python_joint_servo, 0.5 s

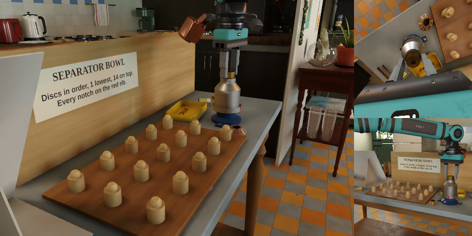R joints 61 3 95 0 81 -33, 365 -554 150, 0 -1 -100, 48 88 0, 44. Camera 334 259 306, 21 -91 -35, -98 -22 -1
arm.servo_j([1.069, 0.056, 1.661, -0.001, 1.416, -0.570])
arm.gripper.move(0.044)

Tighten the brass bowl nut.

arm.servo_j([1.071, 0.056, 1.662, 0.004, 1.415, -1.789])
